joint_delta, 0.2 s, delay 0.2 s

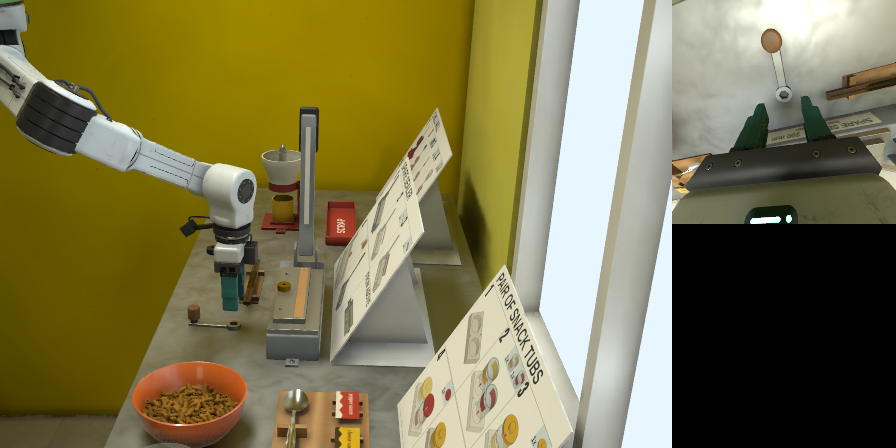R joints 97 88 -123 112 75 -60 62, 618 -373 66, 0 0 -100, 68 73 0, 47. Torso joints 469. Base. Camera -92 -1597 790, 57 73 -38, 79 -61 2

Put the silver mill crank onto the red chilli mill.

R497491494494489502503500
